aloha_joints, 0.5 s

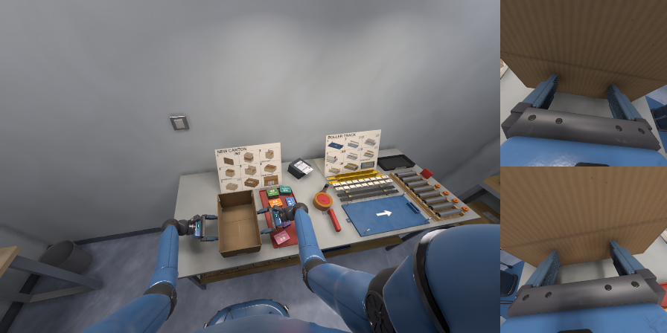R joints 15 12 63 59 -89 62, 498 -130 91, 11 86 -50, 99 -3 17, 94. L joints 10 14 60 60 -87 62, 506 91 90, 6 -87 -49, -99 3 -17, 94. Torso joints 824. Base. Camera 110 -13 932, 69 -12 -72, -17 -99 0
[0.166, 0.242, 1.045, 1.052, -1.511, 1.080, 1.00, 0.265, 0.208, 1.097, 1.035, -1.556, 1.076, 1.00, 0.824, 0.000, 0.000, 0.000]

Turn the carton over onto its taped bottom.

[0.149, 0.357, 0.807, 0.989, -1.507, 1.130, 1.00, 0.249, 0.305, 0.887, 0.980, -1.541, 1.142, 1.00, 0.824, 0.000, 0.000, 0.000]
